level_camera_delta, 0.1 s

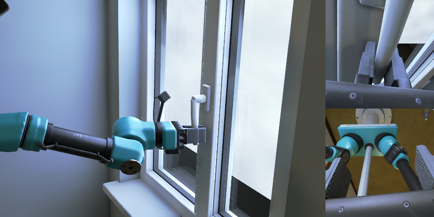R -279 116 427, 0 100 0, 59 0 -81, 94. L 106 364 992, 99 -1 13, 13 -10 -99, 17. Camera 1591, 1 29 96, 100 -2 0

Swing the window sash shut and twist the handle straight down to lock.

R500500501500500500500 L496501519518498506484
